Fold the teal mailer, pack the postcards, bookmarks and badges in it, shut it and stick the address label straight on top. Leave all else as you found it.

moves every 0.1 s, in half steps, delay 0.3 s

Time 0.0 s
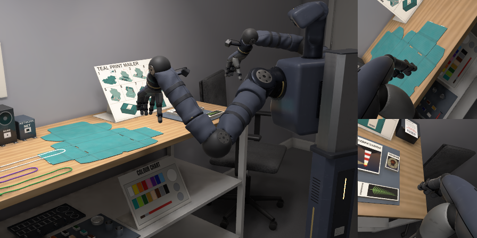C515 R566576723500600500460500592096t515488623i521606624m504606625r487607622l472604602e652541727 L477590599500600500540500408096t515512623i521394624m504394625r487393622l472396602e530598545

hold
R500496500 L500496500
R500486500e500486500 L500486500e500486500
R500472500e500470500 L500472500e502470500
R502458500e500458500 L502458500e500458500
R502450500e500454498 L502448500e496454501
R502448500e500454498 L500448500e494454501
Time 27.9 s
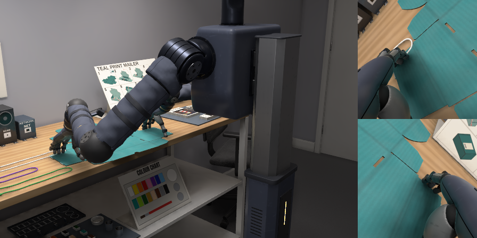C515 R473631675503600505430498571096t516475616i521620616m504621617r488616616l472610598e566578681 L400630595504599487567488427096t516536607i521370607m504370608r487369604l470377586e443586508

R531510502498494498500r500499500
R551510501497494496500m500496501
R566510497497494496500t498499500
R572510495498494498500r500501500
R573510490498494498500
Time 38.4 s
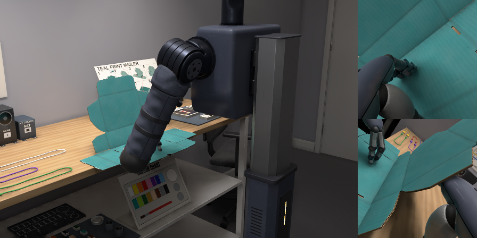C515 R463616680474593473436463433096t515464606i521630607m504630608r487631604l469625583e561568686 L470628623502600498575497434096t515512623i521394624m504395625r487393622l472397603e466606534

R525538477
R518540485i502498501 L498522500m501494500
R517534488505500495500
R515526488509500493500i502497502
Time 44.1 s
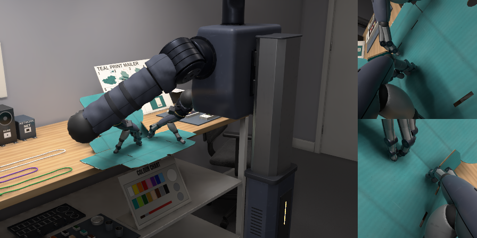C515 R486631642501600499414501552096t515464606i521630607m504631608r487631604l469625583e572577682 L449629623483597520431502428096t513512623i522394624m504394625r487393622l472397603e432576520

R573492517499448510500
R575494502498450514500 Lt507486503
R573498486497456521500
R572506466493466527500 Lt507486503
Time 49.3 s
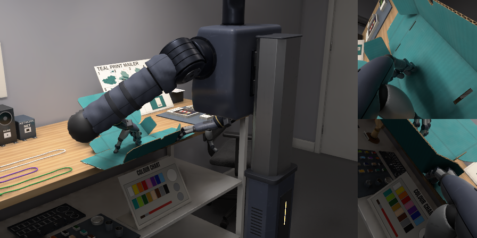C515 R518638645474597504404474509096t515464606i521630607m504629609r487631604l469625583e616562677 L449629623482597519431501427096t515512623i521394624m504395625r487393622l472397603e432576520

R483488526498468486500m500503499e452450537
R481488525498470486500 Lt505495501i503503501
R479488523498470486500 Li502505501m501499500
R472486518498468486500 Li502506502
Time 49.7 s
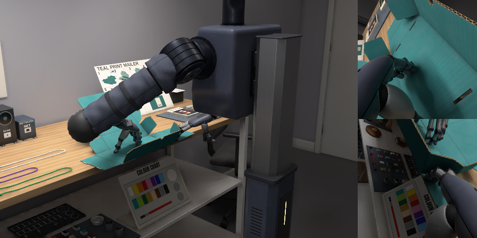C515 R516634651486599497403486483096t515464606i521630607m504629608r487631604l469625583e610552685 L449629623482597519431502428096t515512623i521394624m504395626r487393622l472397603e432576520

R466482515498466486500i500501499e423456526 Li502508503
R463482509500466484500e434474519 Li502510503m501498500
R458482502498464484500i501504496m500499500 Li502511503
R444488489494460487500i501506496 Li502511503m500498500
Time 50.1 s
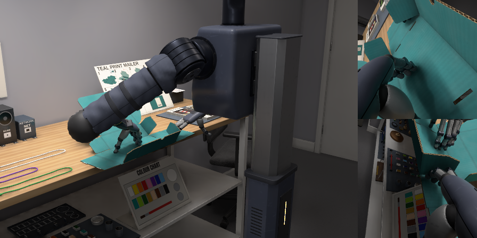C515 R513632655496600494408495462096t515464606i521628609m504631608r487631604l469625583e597541692 L449629623482597519431502428096t515512623i521394624m504395626r487393622l472397603e432576520

R438498476492460487500i502506496 Lt504494502i502512503m500498500
R455508464492472489500 Lt504493501i502513503
R477514461493486493500 Lt504493501i502513503m500500499
R494514471 Lt504494501
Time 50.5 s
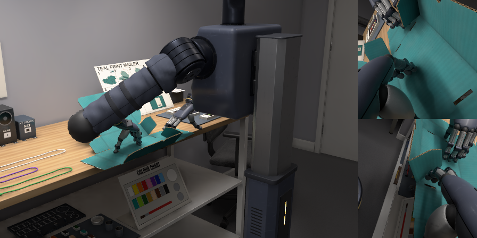C515 R505628656508599493421502439096t515464606i520628607m504631608r487631604l469625583e582539695 L449629623483597519431502428096t515513622i521395624m505394626r487393622l472397603e432576520

R502510484
R501506494500498500500 Lt504496500
Ri502499501
Ri502498502 Lt504495501
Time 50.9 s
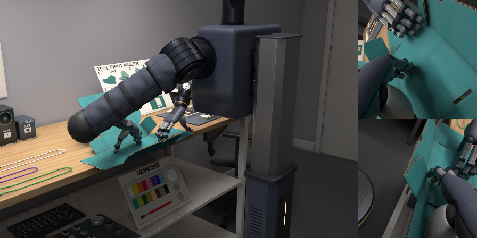C515 R500630648515598490430503429096t515464606i521632605m504631608r487631604l469625583e571542695 L449629623483597519431502428096t515513622i521395624m505393625r487393622l472397603e432576520

Lt504494502
Ri503498502
Ri503497502
R495502509i503497503
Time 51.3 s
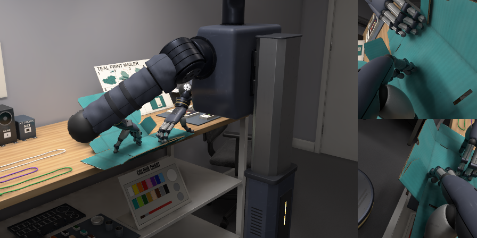C515 R500630647514598490430502428096t515464606i520632605m504631608r487631604l469625583e571543695 L449629623483597519431502428096t514514621i521395624m505393625r487393622l472397603e432576520

R484500534504494501500i503496503
R480498559507492505500e498496500
R498498565507496505500 Lt504494501
R526500559507504507500i499500500 Lt504495501
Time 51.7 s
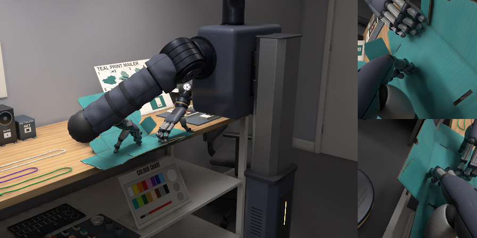C515 R500630648514598490431503428096t515464606i522631606m504631608r487631604l469625583e571543695 L449629623483597519431502428096t514514622i521396624m505393625r487393622l472397603e432576520

R551504550505510509500i498501499
R564508544498516514500 Lt504495501
R574516541485524522500i499501499
R575518534477532527500
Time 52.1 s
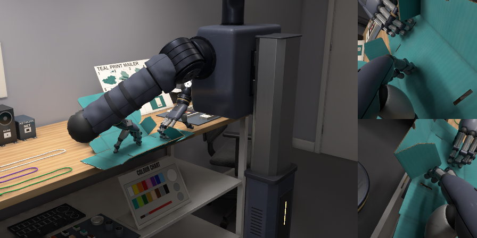C515 R502630661509599495431503428096t515464606i523628608m504631608r487631604l469625583e577542695 L449629623483597519431502428096t515513622i521395624m505393625r487393622l472397603e432576520

R566518513477536525500
R555514489477536523500
R547512478479536523500
R532512480486528518500
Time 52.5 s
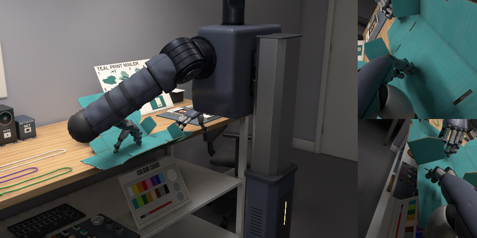C515 R517632668490598484419483443096t515464606i521629607m504631608r487631604l469625583e601544691 L449629623483597519431502428096t514514622i521395624m505393625r487393622l472397603e432576520

R514510484491516511500
R502506488495510507500 Li503513503
R500508488495508505500
R500506488495508505500
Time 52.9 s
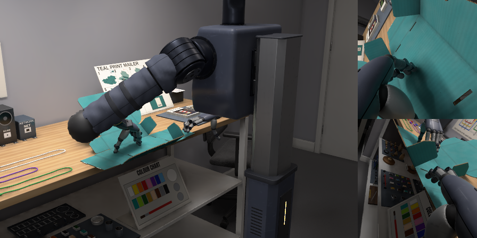C515 R526634663471593477413465465096t515464606i521629607m504631608r487631604l469625583e616545683 L449629623483597519431502428096t514513621i521395624m505393625r487393622l472397603e432576520

R500506488495508505500
R500506488497508506500
R500506488497510506500e530532466
R504508483495512507500e535536457
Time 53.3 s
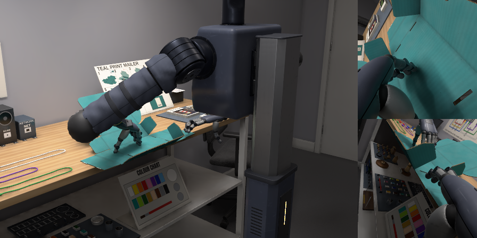C515 R527635661466591475413460472096t515464606i521629607m504631608r487631604l469625583e621550679 L449629623483597519431502428096t514513622i521395624m505393625r487393622l472397603e432576520

R507512475491518511500e543546440
R508514469488522516500e546554423
R507520465488526518500e547568401
R496532458489534522500e542592361
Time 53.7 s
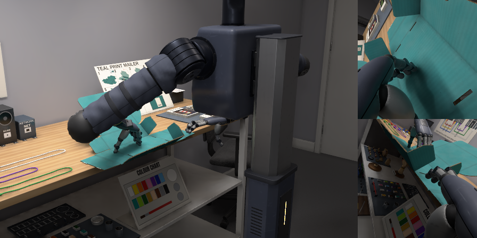C515 R528636657459588475413454481096t515464606i521629607m504631608r487631604l469625583e627556672 L449629623483597519431502428096t515513622i521395624m505393625r487393622l472397603e432576520

R486544451489540524500e525612319
R481550448489544526500e499610292
R473554451491546527500e464600287
R455562466494550529500e419594301
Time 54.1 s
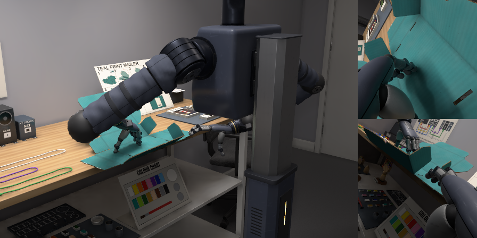C515 R528641649441578479420441504096t515464606i521629607m504631608r487631604l469625583e637570650 L449629623483597519431502428096t515514622i521395624m505393625r487393622l472397603e432576520

R437570478498552529500e378586326
R429560493499544522500e374566383
R434532517500524512500e406544448
R448510531e444528491
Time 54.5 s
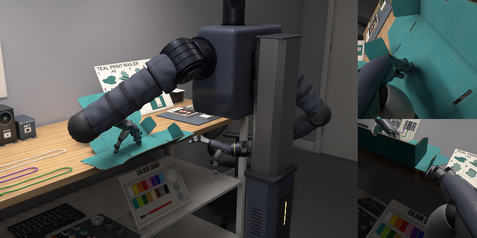C515 R521652641422563499440426532096t515464606i521629607m504631608r487631604l469625583e629592607 L449629623483597519431502428096t514513622i521395624m505393625r487393622l472397603e432576520

R467502527
R484492516
R495478509
R504468512499498496500
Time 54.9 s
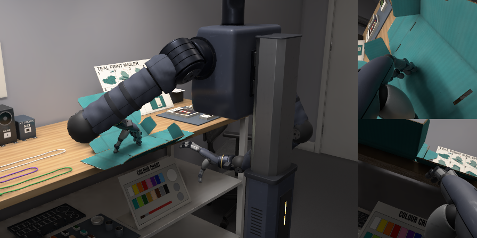C515 R509658644418556512452422540096t515464606i521629607m504631608r487631604l469625583e609603593 L449629623483597519431502428096t515513622i521395624m505393625r487393622l472397603e432576520

R513464519499494494500
R517462524502484488500
R515458524505472479500e571470592
R509454525507460473500e572460632
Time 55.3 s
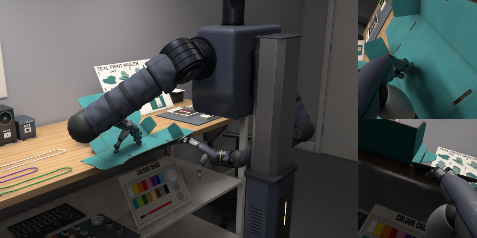C515 R509653647419558511450423540096t515464606i521629607m504630608r487631604l469625583e610603594 L449629623483597519431502428096t514513622i521395624m505393625r487393622l472397603e432576520

R502452532510450468500i500502499e559448674
R493450535514442468500i500503498e532438698
R483452539517438474500i500504498e496432698
R473456540517438480500i501504497
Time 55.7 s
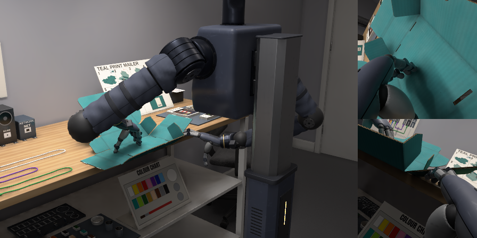C515 R513645651429570495431431523096t515464606i521627609m504631608r487631604l469625583e624596612 L449629623483597519431502428096t514513622i521395624m505393625r487393622l472397603e432576520

R467462539519438487500
R469472528513450494500i502504497
R482486515506474497500i502505496
R498506498498502502500
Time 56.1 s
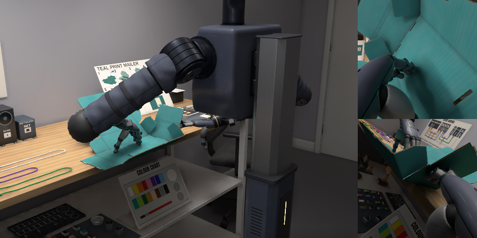C515 R510635658449583478419445480096t515464606i520628608m504631608r487631604l469625583e625583652 L449629623483597519431502428096t515513622i521396624m505393625r487393622l472397603e432576520

R512528482489532508500i501505497
R523542473481552511500
R526548470479560511500
R523542477485550508500i501500500
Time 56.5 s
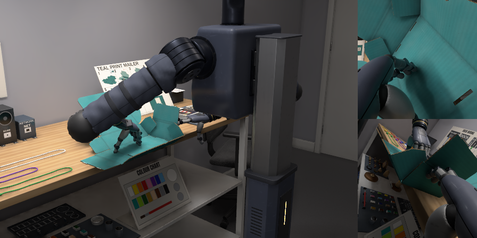C515 R508634660452584475422445469096t515464606i521631606m504631608r487631604l469625583e618582661 L449629623483597519431502428096t515513622i521396624m505393625r487393622l472397603e432576520

R513524488492526503500i501499501e515518431
R502510500498508500500i501498501e506502483
hold
Ri500499501
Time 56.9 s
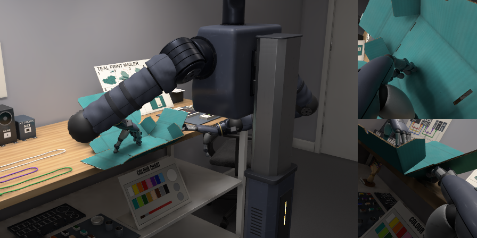C515 R513642655438577484422438505096t515464606i521633605m504631608r487631604l469625583e627590637 L449629623483597519431502428096t514513622i521396624m505393625r487393622l472397603e432576520

Ri500499501
hold
Ri500499500
R512494496499498496500t500505505i500492506m500493506r500493506l502495506
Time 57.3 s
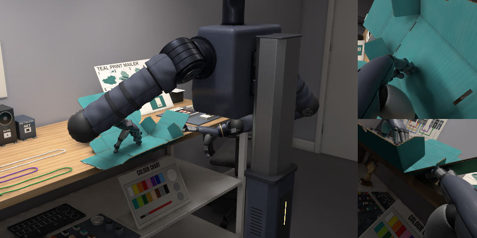C515 R513642655438577485422438506096t515464606i522631606m504631608r487631604l469625583e628590635 L449629623483597519431502428096t515513622i521396624m505393625r487393622l472397603e432576520

R552474485501490490500t500512510i500488510m500488510r500488510l503490511
R580448481506476481500i500489509m500488510r500488510
R575420490516458468500t500509507i500488509m500488509r500488509l501490509e554360604
R545402502523448463500t500506504i500487508m500488508r500487508l500489509e517354631
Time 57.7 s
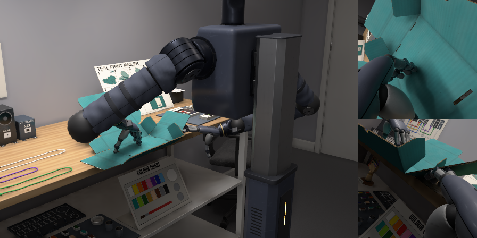C515 R516641654439578484421439505096t515466609i521626610m504627611r487628607l470623586e629589635 L449629623483597519431502428096t515513622i521396624m505393625r487393622l472397603e432576520

R497406510522452467500i500487507m500487506r500487506l500489508e473380635
R464418515517460476500t500504502i500486505m500487504r500487503l500490506e444410622
R454428520514468482500t500505502i500488502m500487501r500488501l500490506e439444591
R460436519512472486500t500509504i500490501m500488500r500487500e452492549
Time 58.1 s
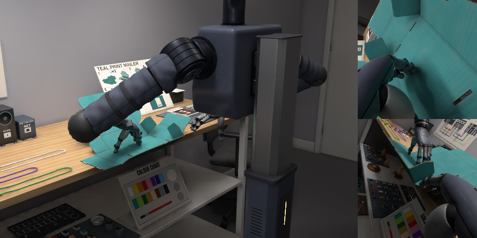C515 R530624652464591480413459473096t515478618i521610622m504611623r488611620l472609599e639563653 L449629623483597519431502428096t514513621i521396624m505393625r487393622l472397603e432576520

R459450513513476488500t500511505i500490500m500489500r500489500l500497502e455546522
R451468509513480490500t500510504i500495500m500495500r500494500l501495502e445584511
R441478508513482492500t500510502i500496500m500496500r500497500l500497501e431596509
R436480506515482492500t500508501l500497501e416590509
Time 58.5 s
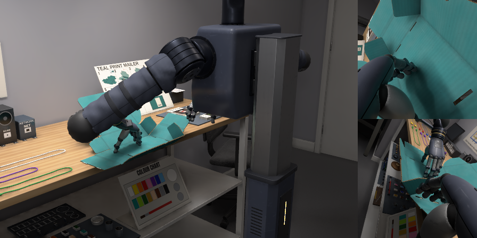C515 R523609656480597484417475450094t515486622i521595625m504595625r488594621l472598606e628551673 L449629623483597519431502428096t515513622i521396624m505393625r487393622l472397603e432576520

R424476506519478491500t500508501m500499500l500497501e382592511
R406472506523472489500t500513502i499491500m500495500e347576520
R399480501523474491500t500502499i499500500m499500500e346548522
R403496497520482495500i500502500m500501500
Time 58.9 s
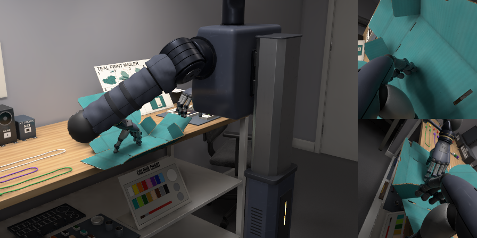C515 R512604657489599492424486437077t515498625i521590626m504590625r488590621l472594607e614569675 L449629623483597519431502428096t515513622i521396624m505393625r487393622l472397603e432576520

R410508494516486498500m500502500 Li502513503
R412512493514488500500t501500500i501500500
R428540491508492503500t501517501i500491500m500495500
R448576487499496506500t500504500i500499500m500499500 L495532493
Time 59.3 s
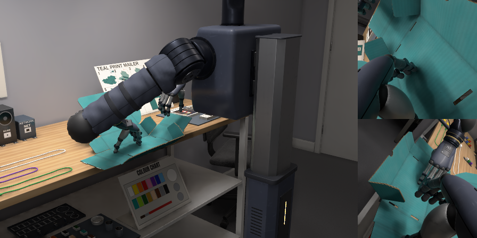C515 R495602657494600504434499425070t515503625i521588626m504589625r488590621l473592608e584581679 L449629623483597519431502428096t515513622i521396624m505393625r487393622l472397603e432576520

R470588484t500499500i500503500m500501500 L492508489492498499500
R479580481 L485480482488492498500
R479568477 L464468458487490494500t501499501
R478558471 L446472430490490487500t498502501i500498500
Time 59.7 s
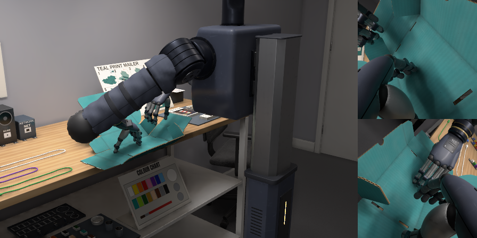C515 R479612655492599509439502421061t515510625i521585626m504587625r488590621l473592608e570585676 L449629623483597519431502427096t515512622i521395624m505393625r487393622l472397603e432576520

R480544468 L436486412492492487500t497503501i498489498
R480536470 L431496406492492489500t498502500i498488497e500460425
R483530478 L426500411489490493500e500458437
R490534485t500500499 L427502419485490494500i499497499
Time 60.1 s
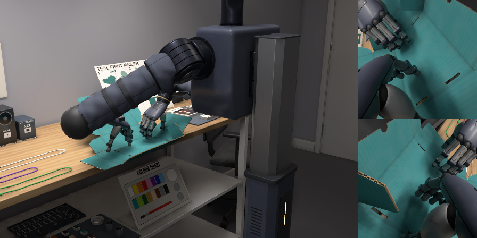C515 R475625651492599509439502421069t515505625i521589626m504589625r488590621l473592608e568590671 L442624614487599510436499423095t517510623i523407627m505393625r487393622l472397603e430571514

R493536493i500507500 L449504448489494495500
Ri500512500 L475504481
Ri500516500 L492504499
R500534502i500519501
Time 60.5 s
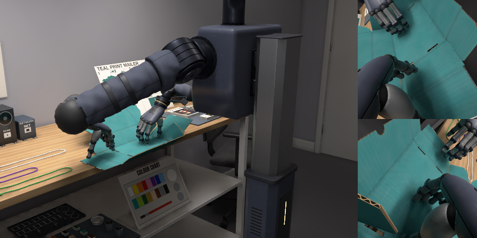C515 R471628645489599507439499421065t515504624i521579625m504589625r488590621l473592608e565592668 L426623593493600501442497419096t515512623i521397625m505393625r487393622l472397603e430563501

Rt500502501i500521500
Ri500523500
Rt500502501i500525499 L492506503
R498534500i501527498 L490508503
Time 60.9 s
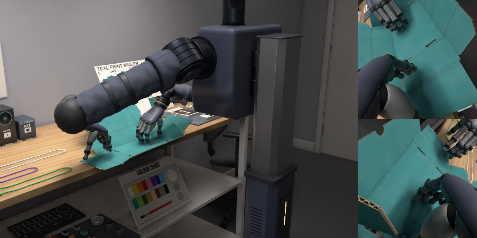C515 R471628645489599507439499420065t515503624i521578624m504589625r488590621l473592608e565593668 L425623592493600500442496419096t515512623i521395624m505393625r487393622l472397603e430562499

Ri501529498
Ri501529497
Rt499501500i502526496
Ri501507498
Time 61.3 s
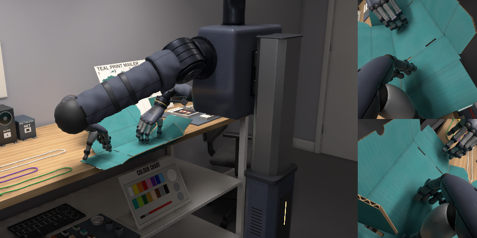C515 R471628645489599507439499420066t515505625i520581625m504589625r488590621l473592608e565593668 L425624592493600500442496419096t515512623i521395624m505393625r487393622l472397603e430562499

R503530508t501519500i500483504m500497501 L497502506
Rt502537497i499470504m500494501 Le506514501
Rt503552490i499464502m500489500 Le516534502
Rt503549490 Le521544503
